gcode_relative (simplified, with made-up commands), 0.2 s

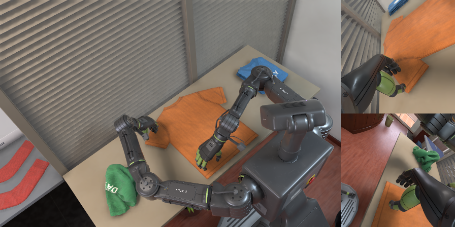R 273 122 63, -1 0 -100, 14 99 0, 55, tips 15 12 125, 21 81 125, 4 83 125, -12 82 122, -27 82 110. L 584 220 49, 1 0 -100, -18 98 0, 36, tips 15 -21 124, 21 -73 125, 4 -73 125, -12 -74 122, -28 -75 109. Base. Camera -206 561 1290, 52 -31 -79, -63 -77 -12

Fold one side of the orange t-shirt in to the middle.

T1 G91 G1 X-3.2 Y13.3 Z-10.3 A0.3 B0.0 C1.9 S42.0
T1 M100 (thumb) 0.1 5.7 -0.1
T1 M100 (index) 0.0 -2.5 0.2
T1 M100 (middle) 0.0 -2.4 0.0
T1 M100 (ring) 0.0 -1.0 0.0
T1 M100 (little) 0.3 -1.7 -0.3
T2 G91 G1 X0.0 Y0.0 Z0.0 A0.0 B0.0 C0.0 S36.8
